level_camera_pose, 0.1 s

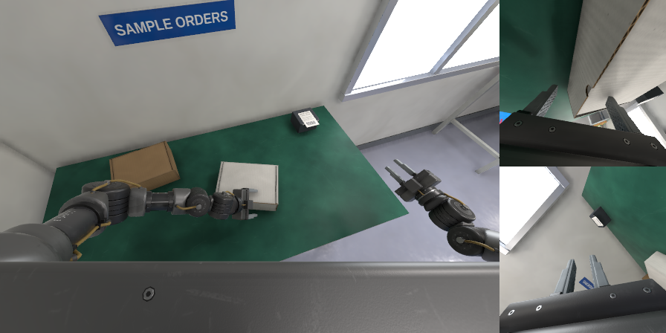R 520 584 376, -33 15 93, -44 85 -30, 26. L 18 763 307, 55 76 35, 3 -43 90, 90. Base. Head 0 57. Camera 840, 0 84 54, 100 0 0
R630646344467515593456585470026 L505691327555576535503457590090 B500500500 E500500

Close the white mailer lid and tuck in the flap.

R643642347465522591472590467026 L505691327555576535502457590090
